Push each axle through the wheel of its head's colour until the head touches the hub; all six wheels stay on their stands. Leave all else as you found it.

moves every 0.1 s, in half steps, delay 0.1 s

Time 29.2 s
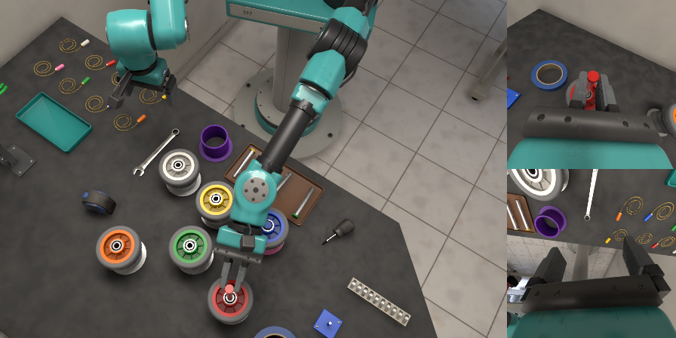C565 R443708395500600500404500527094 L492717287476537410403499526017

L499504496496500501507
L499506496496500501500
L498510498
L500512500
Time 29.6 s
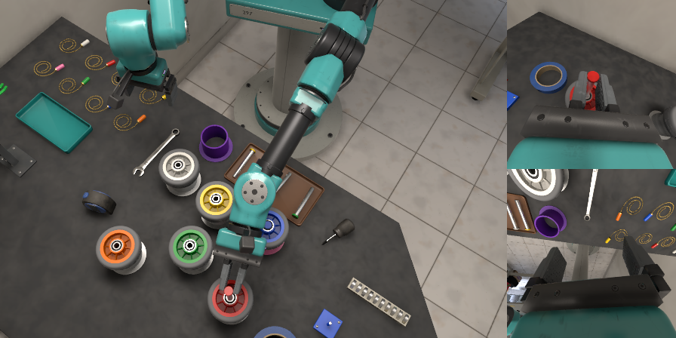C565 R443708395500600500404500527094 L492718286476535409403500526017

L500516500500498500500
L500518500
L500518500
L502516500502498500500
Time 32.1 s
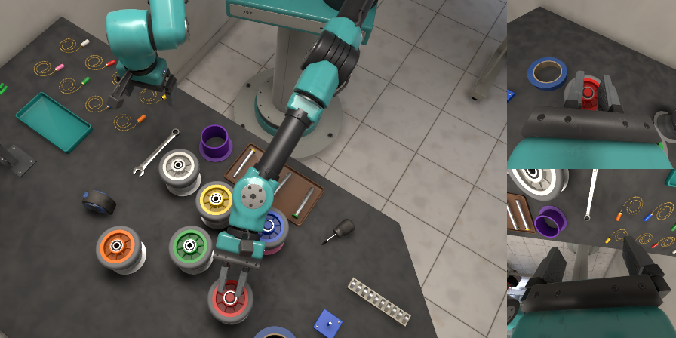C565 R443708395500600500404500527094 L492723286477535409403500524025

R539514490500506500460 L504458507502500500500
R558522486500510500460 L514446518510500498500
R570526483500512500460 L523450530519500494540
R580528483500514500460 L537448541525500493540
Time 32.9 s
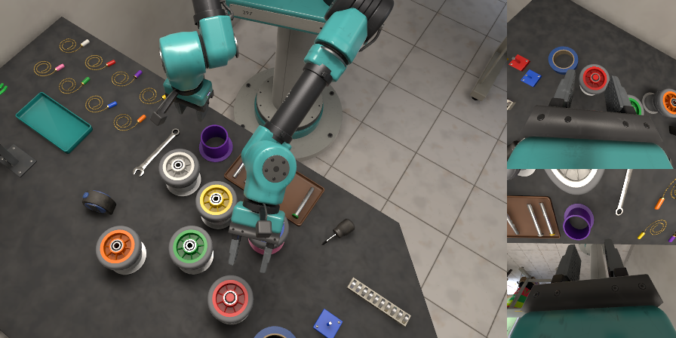C565 R469717389500600500409500542037 L502706298480557421403500524055

R594534479500516500500 L567498558537502490500
R588538480500516500500 L569500557537502490500
R582546481500514500500 L571502557539500490500
R564556485500512498500 L573502556539500490500
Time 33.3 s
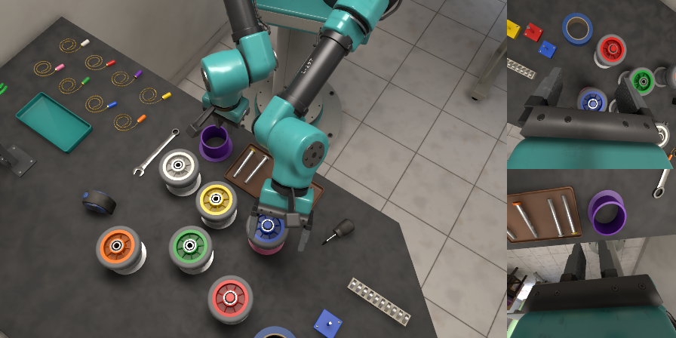C565 R489725384500600500415500553024 L517705310484577438403500525091

R545564489500508498500 L575502558537502490500
R525566493 L580504561533500491500
R512566498 L588508559529500492500
R502560500 L592510559523500493500
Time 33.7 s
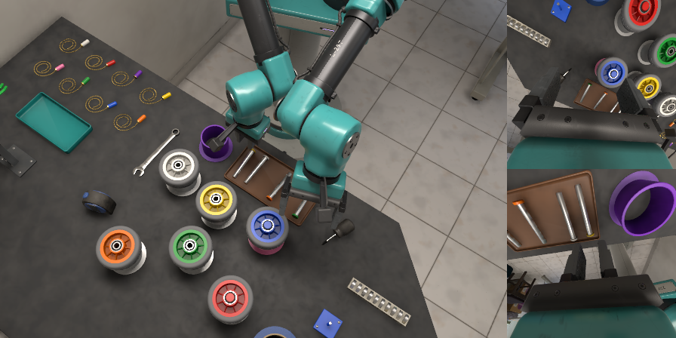C565 R500740381500600500418500558024 L536706324490592463403500526094

R500552502 L592512559519500494500
R498534500 L591510557517500494500
R500516500 L593512556518500496500
L593512556516500497500
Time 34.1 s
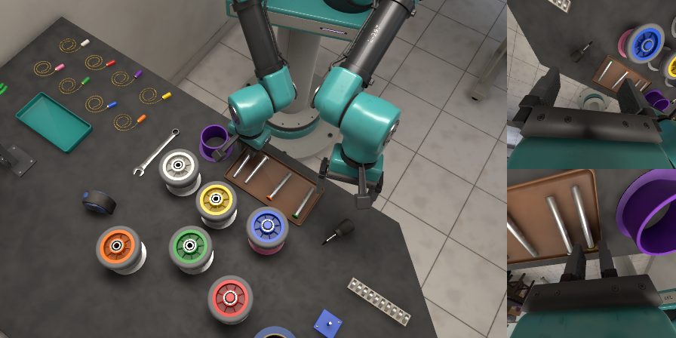C565 R500750381500600500418500558024 L553708335493596474404500526094

R500498500 L591512557515500495500
L591512557517498494500
L593512556517498494500
L591510555516500497500
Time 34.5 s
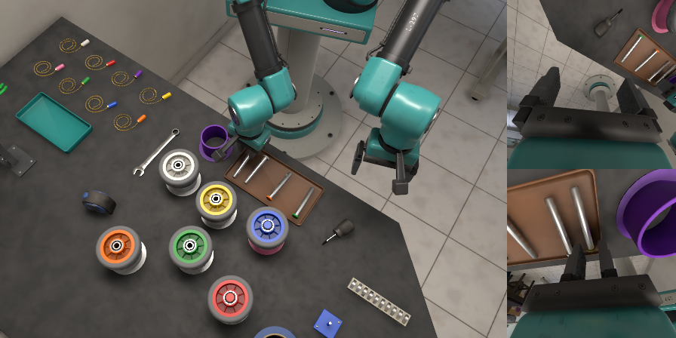C565 R500750381500600500418500558024 L573710348496599486403500526094

L589510555516500497500
L578510549513500495500
L559508539511500496500
L537504523
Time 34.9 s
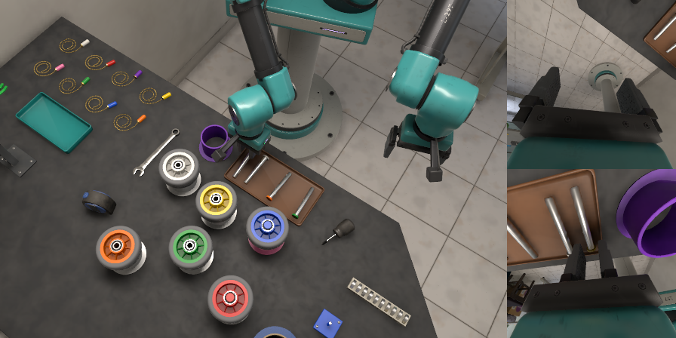C565 R500750381500600500418500558024 L592712360499600497403500526094

L516502509
L502500502502500500500
hold
hold
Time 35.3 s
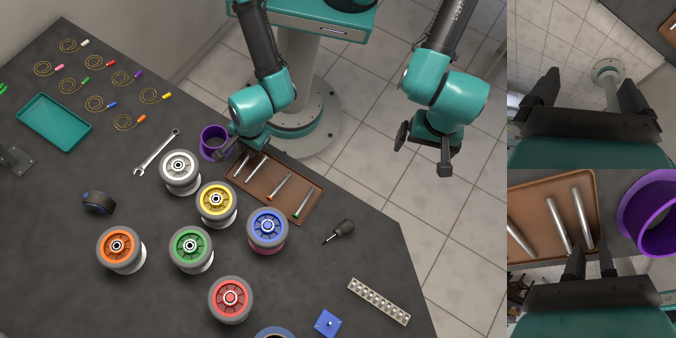C565 R500750381500600500418500558024 L597713363500600500403500526094

R502512500500502500500
R504524497
R502528498
R502522498
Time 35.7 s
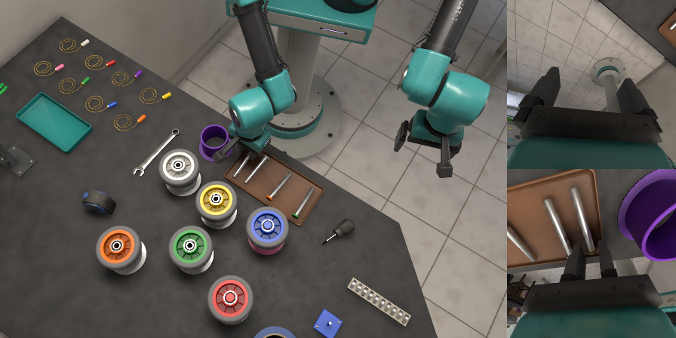C565 R501753381500600500419500559024 L597713363500600500403500526094

R504512497
R507504496
R507500496
R505502495
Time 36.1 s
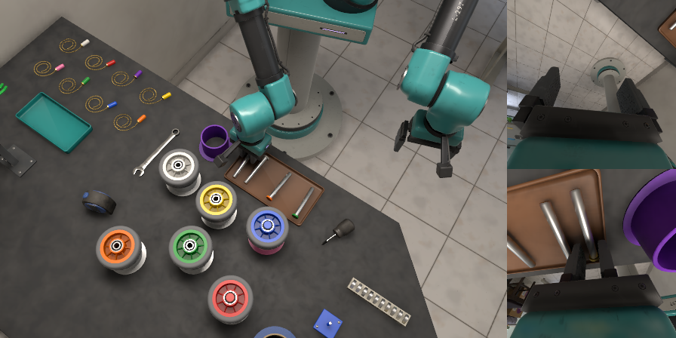C565 R502755380500600500419500559024 L597713363500600500403500526094

R504508497
R502514500
hold
hold
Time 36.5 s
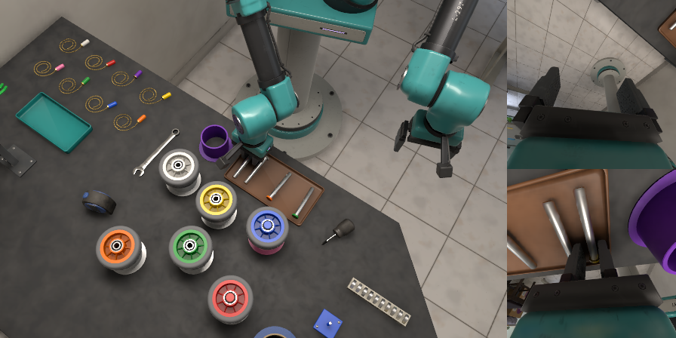C565 R502757379500600500419500559024 L597713363500600500403500526094

R500500500498500500497
hold
hold
R500500500500500500497
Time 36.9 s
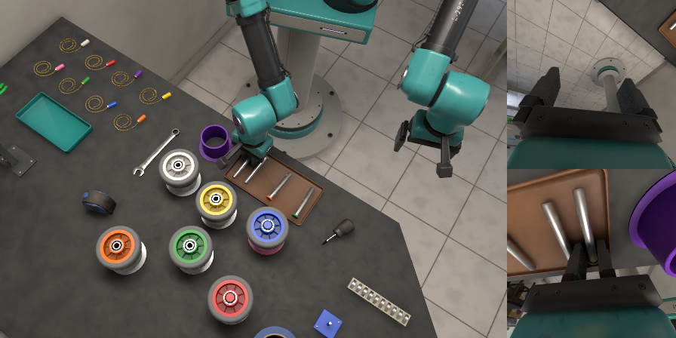C565 R502757379500600499419500559021 L597713363500600500403500526094

hold
R500500500500500500497
hold
hold
R500500500500500500496
R500500500500500500509
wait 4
R497482496498500502500
R494462493495500505500
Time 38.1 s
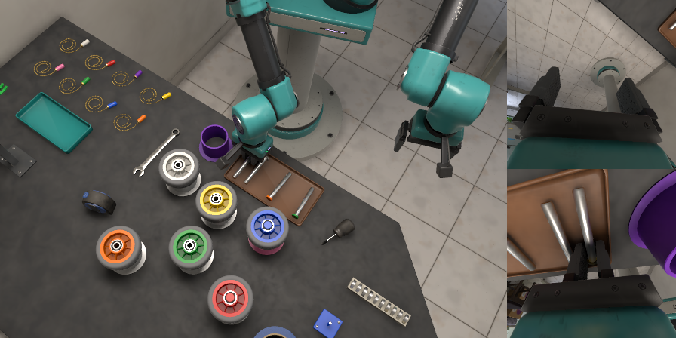C565 R502757379500600499419500559018 L597713363500600500403500526094

R489446484488500509500
R482440473480500514500
R479436470477500515500
R480436471477500515500
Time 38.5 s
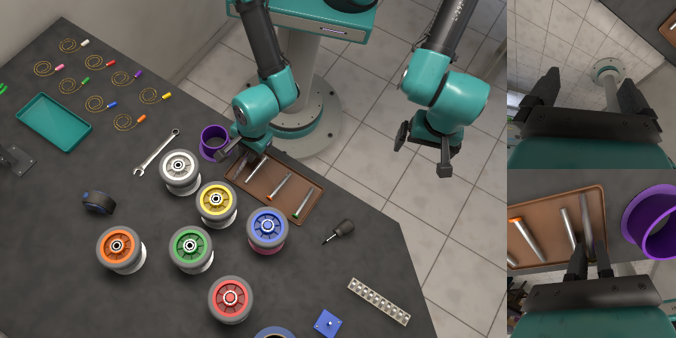C565 R500747376493599491419500559018 L597713363500600500403500526094

R479430468475496517500
R480426463475492517500
R479418459476484513500
R481416457480478512500
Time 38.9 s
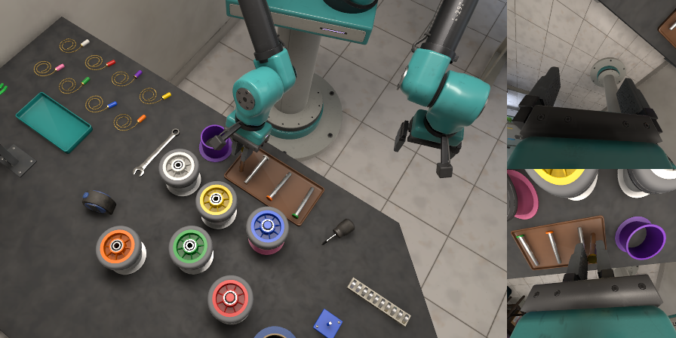C565 R495731369481594473417500556018 L597713363500600500403500526094

R481416455480476510500
R485418456481474508500
R487436466485478507500
R491456477489486504500
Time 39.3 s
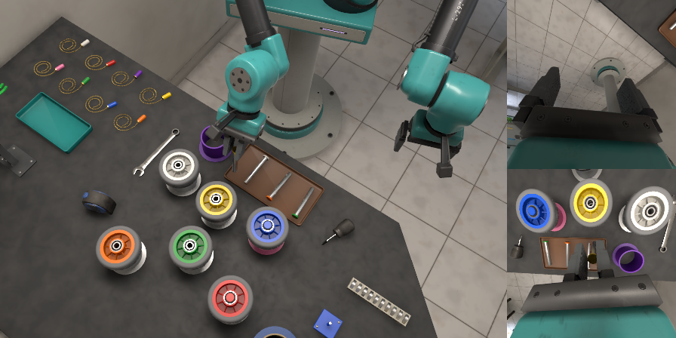C565 R491713359480587456409500541018 L597713363500600500403500526094

R494478489
R497494496498498500500
hold
R500500500
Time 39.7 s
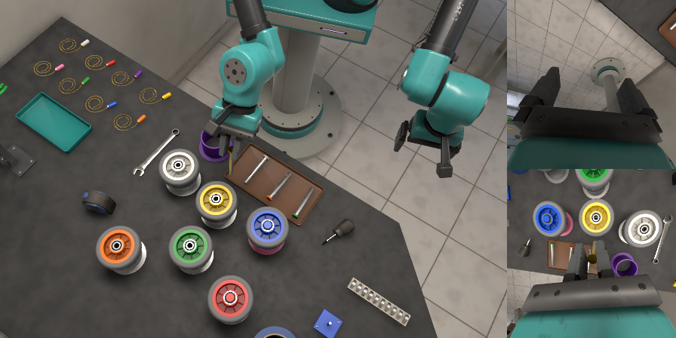C565 R489707356481585450406500535018 L597713363500600500403500526094

R500500498502500500492
R490498482506500499500
R480498461511500496500
R471498447515502495500
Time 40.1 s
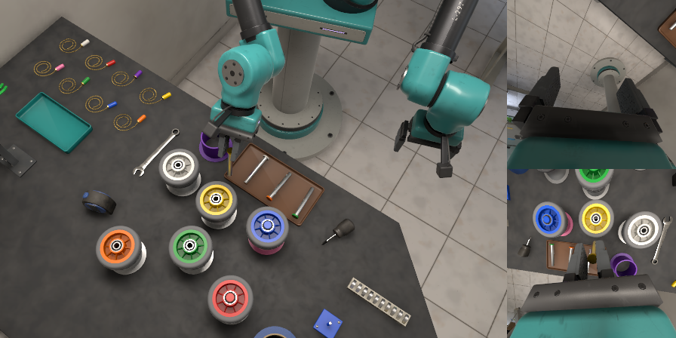C565 R488707355482586451406500534017 L597713363500600500403500526094

R467496441517502494500
R469500441519500494500
R478510453515500495500
R483518465509500496500
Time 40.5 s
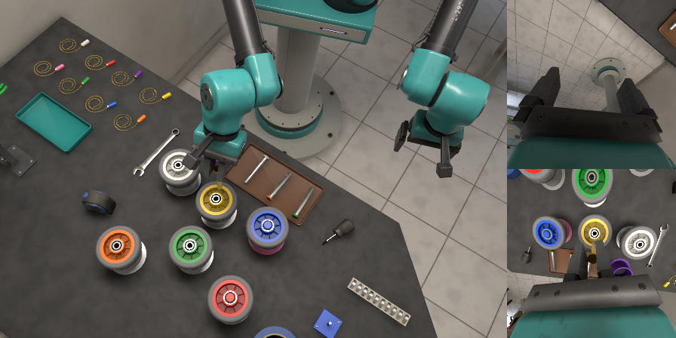C565 R482707343487592463406500535017 L597713363500600500403500526094

R490512482
hold
hold
hold
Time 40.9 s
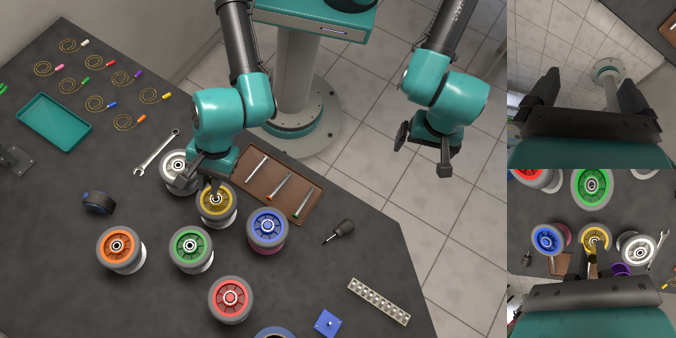C565 R479709338489594467406501534017 L597713363500600500403500526094

R500504502
R502508502
R502508500
R500506498
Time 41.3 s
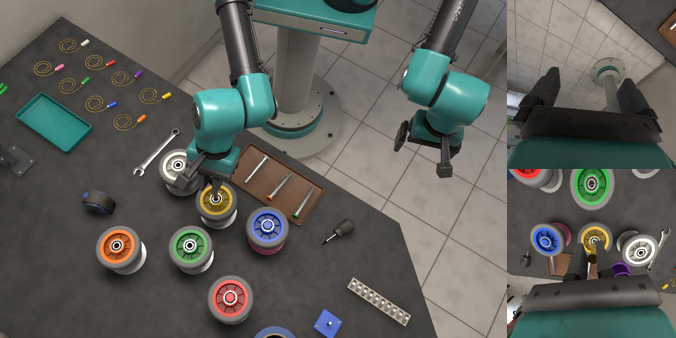C565 R480711338488594467406501534017 L597713363500600500403500526094

R500504498
R500504498
R500504500
R500504500
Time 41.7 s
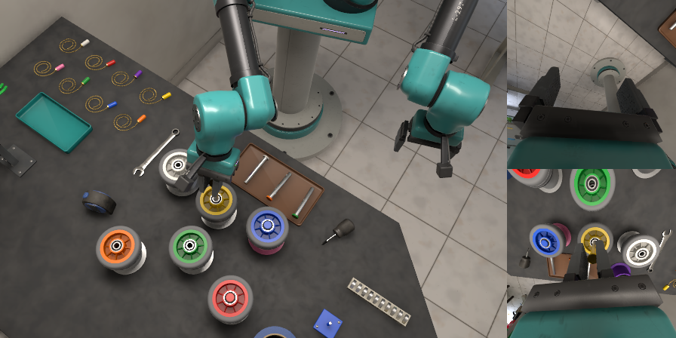C565 R480712338488594467406501534017 L597713363500600500403500526094

R500506500
R500508500
R500506500
hold
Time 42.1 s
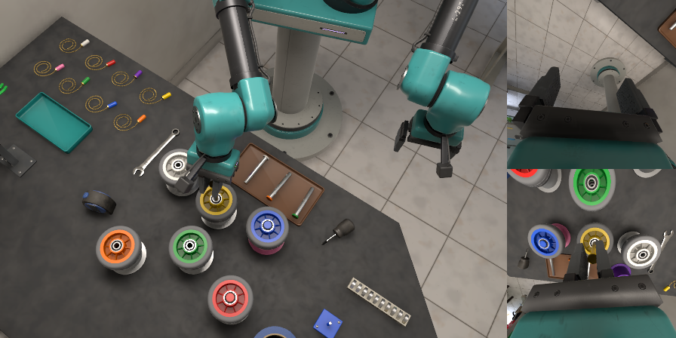C565 R480713338488594467406501534017 L597713363500600500403500526094

hold
hold
R500508500
R500516500
R500528500
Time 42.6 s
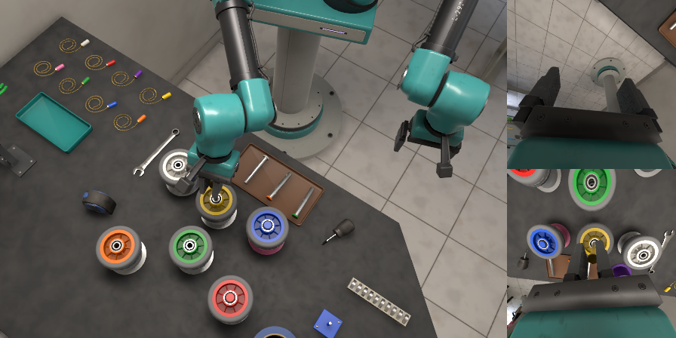C565 R480715338488594467406500534017 L597713363500600500403500526094

R500536502
R500546502
R500550500
R500554500
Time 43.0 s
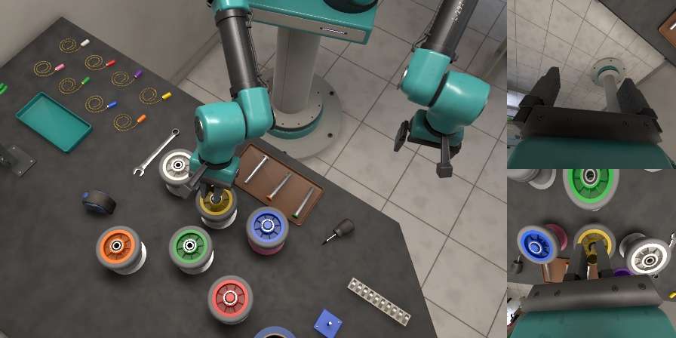C565 R480724338488594467406500535017 L597713363500600500403500526094

R500552500
R500538500
R500524500500500500510
R500510500500500500508
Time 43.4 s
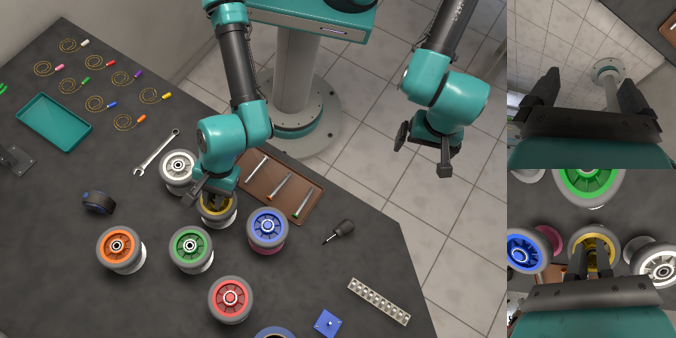C565 R479732338488594467406500535017 L597713363500600500403500526094

hold
hold
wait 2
R503484505502500500503
R511470514504502497500
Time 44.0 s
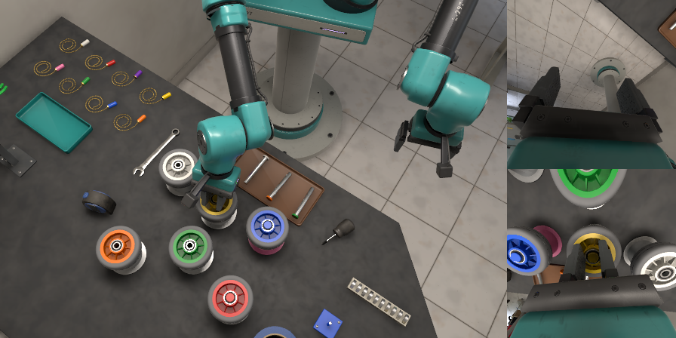C565 R479733338488594467406500535025 L597713363500600500403500526094

R530474539509510496500
R550490563517516494500
R559498578519518492500
R562500581521518492500
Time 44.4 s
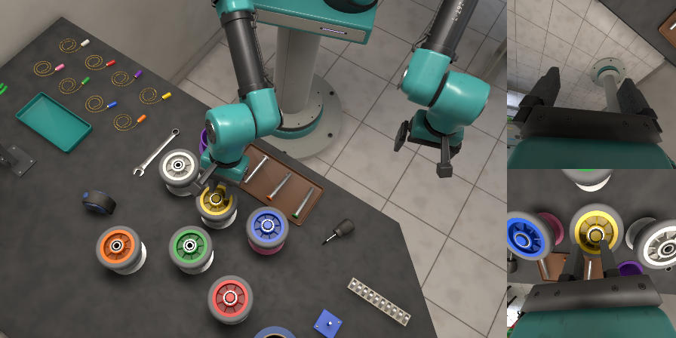C565 R488729348490597476409501542028 L597713363500600500403500526094

R562500581521518492500
R562502581520518490500
R559510578518518488500
R553524569518516490500
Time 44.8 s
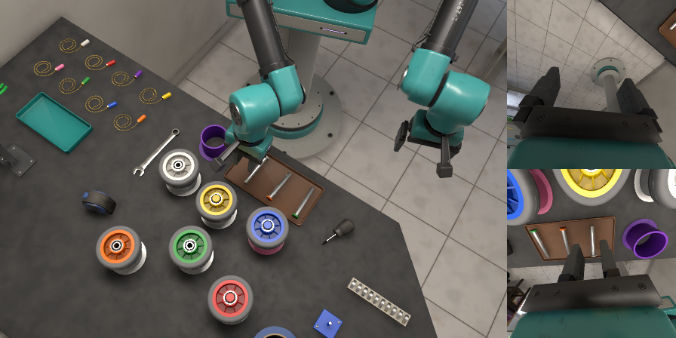C565 R500729364494599490415500553028 L597713363500600500403500526094

R539542551515512493500
R525558534509508494500
R511564516
R503562505
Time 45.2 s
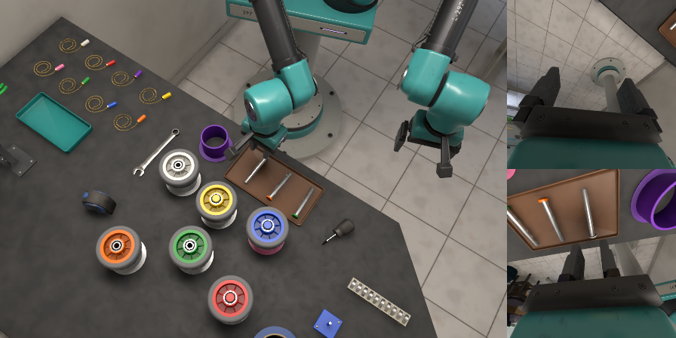C565 R509739375500600500420500561028 L597713363500600500403500526094

R500554502
R500542502
R500522500
hold
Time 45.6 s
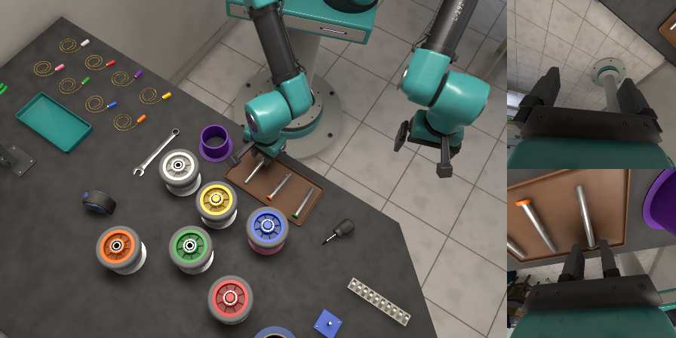C565 R509750376500600500420500561028 L597713363500600500403500526094

hold
R500500500
R500502500
R500512500
R500520500
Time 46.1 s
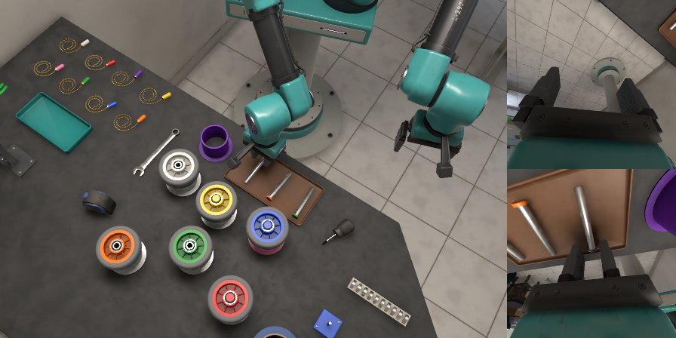C565 R509750376500600500421500561028 L597713363500600500403500526094

R500524500
R500524500
R500522500
R500520500
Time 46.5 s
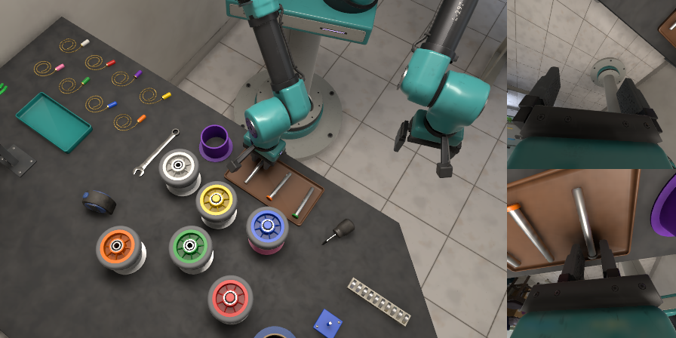C565 R510755376500600500421500561028 L597713363500600500403500526094

R500512500
hold
hold
R500500500500500500497
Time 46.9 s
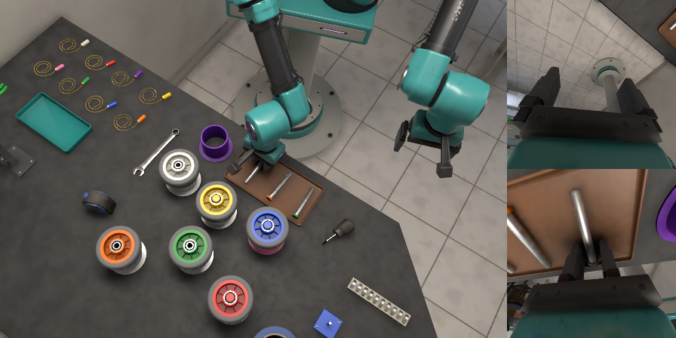C565 R510758376500600500421500561028 L597713363500600500403500526094

hold
hold
R500498500500500500497
hold
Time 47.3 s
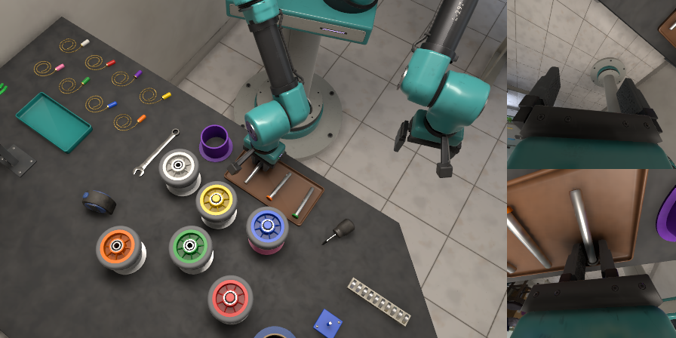C565 R510758376500600500421500561022 L597713363500600500403500526094

R500500500500500500497
hold
R500500500500500500497
hold
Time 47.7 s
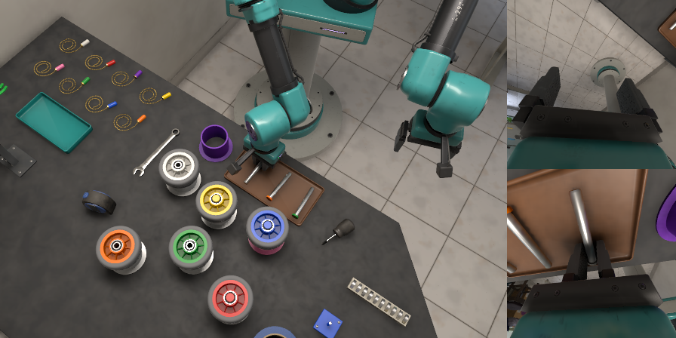C565 R510757376500600500421500561018 L597713363500600500403500526094

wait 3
R499482496498500500500
R494462491495498503500
R488446482486498511500
R483440475481500516500
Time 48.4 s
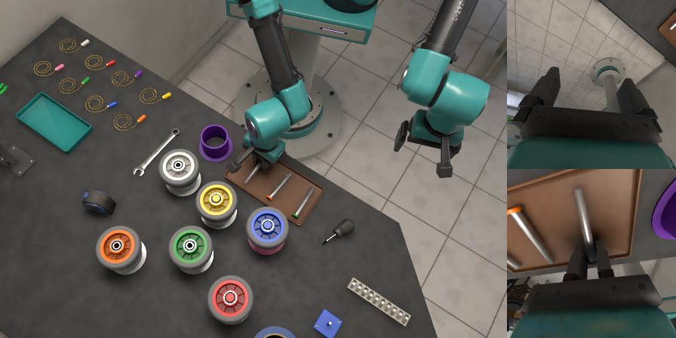C565 R509753375499600498420500560018 L597713363500600500403500526094

R479434470477500517500
R477436470477500515500
R472428473479496515500
R464422475480492514500
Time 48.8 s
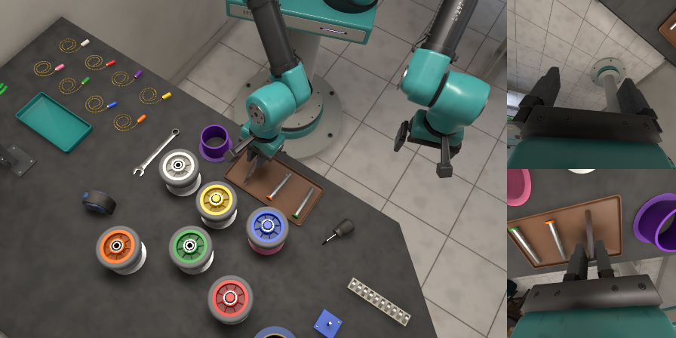C565 R504738368485597481420500560018 L597713363500600500403500526094

R453418479488488509500
R446420485495484503500
R442420487496480501500
R445426491498480500500
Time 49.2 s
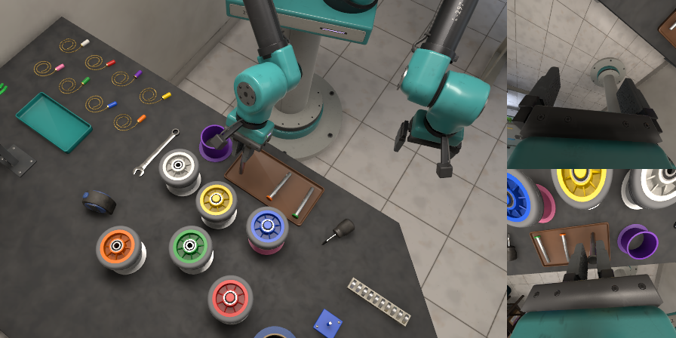C565 R494722364482594472415500553018 L597713363500600500403500526094

R454438493500484500500
R471458496500490500500
R483478497500494500500
hold
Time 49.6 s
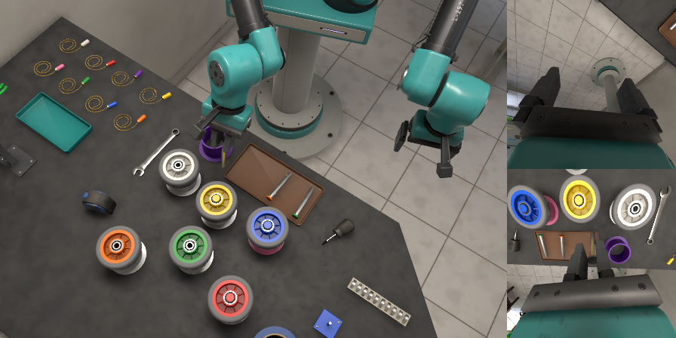C565 R485709363486594469409500542017 L597713363500600500403500526094

R500500500
hold
R498500498500500500493
R481500498506500499500
R460498496511502496493
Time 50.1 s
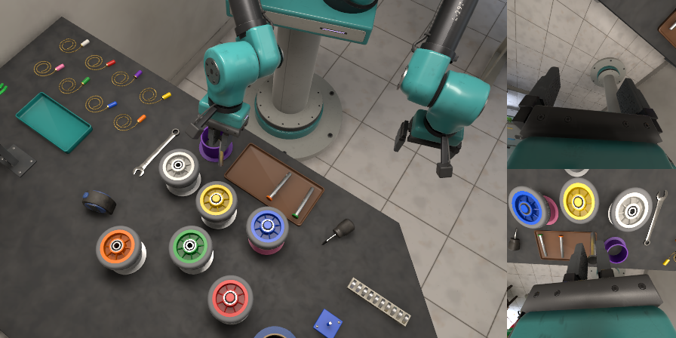C565 R484708363486594469409500541017 L597713363500600500403500526094

R435498493515502493500
R416500491521500492500
R408502490525500491500
R414504491523500491500
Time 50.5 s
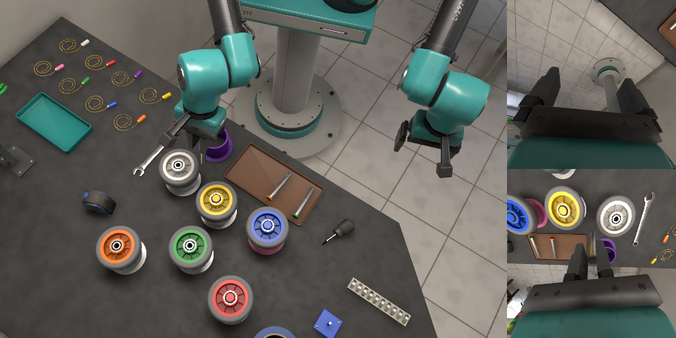C565 R470708362491598480409500542017 L597713363500600500403500526094

R433512493517500492500
R460520496509500496500
R483516497
hold
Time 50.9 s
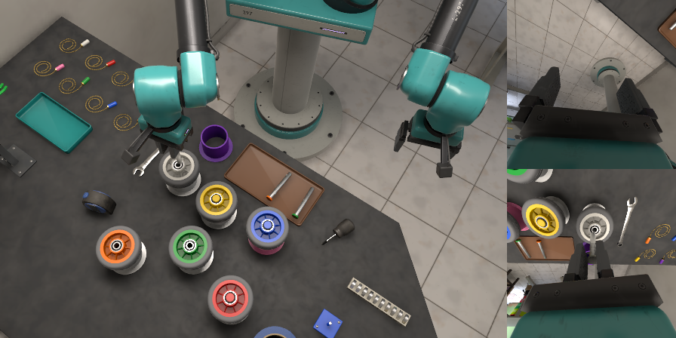C565 R457710361497600493409500541017 L597713363500600500403500526094

hold
hold
R502502500
R502506500
R500506500
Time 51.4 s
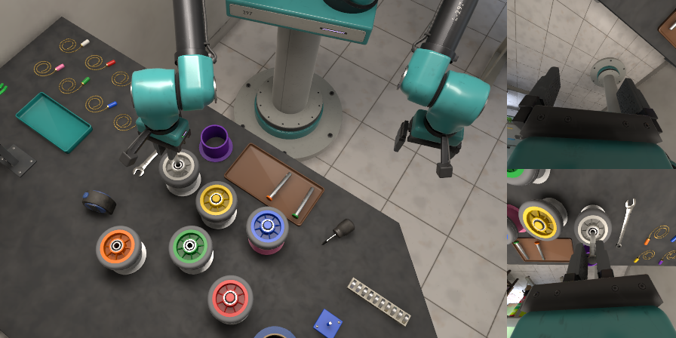C565 R456712360497600493409500541017 L597713363500600500403500526094

R500504500
R500504498
R500506498
hold
